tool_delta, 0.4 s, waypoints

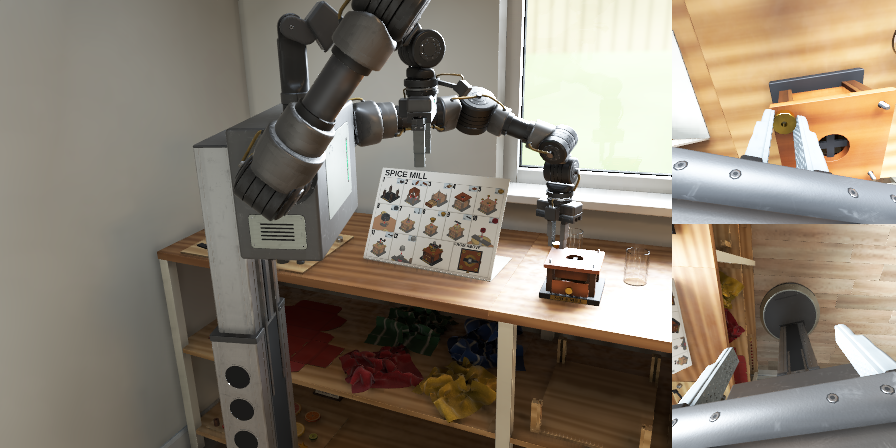R 160 287 1239, 0 100 0, -23 0 -97, 110. L 570 642 1594, 0 100 0, 65 0 -76, 23. Base. Camera 755, -2 33 95, 100 6 0

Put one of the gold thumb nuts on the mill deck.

R500500500 L501500500500500614477 B500500500
